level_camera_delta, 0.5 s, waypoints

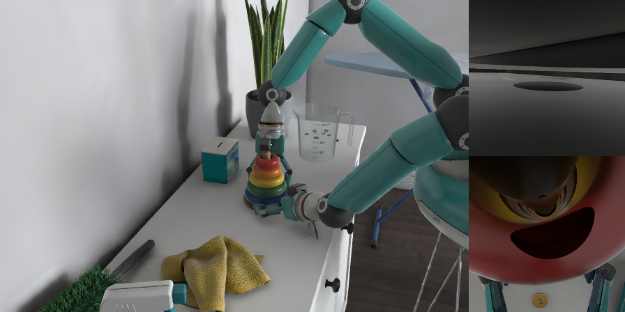R 69 608 1094, -5 96 -28, -99 0 17, 76. L 77 607 1009, -46 39 80, -87 0 -49, 96. Camera 1438, -1 43 90, 100 3 0

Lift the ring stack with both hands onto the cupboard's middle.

R501501491499500500496 L497501511500500500492
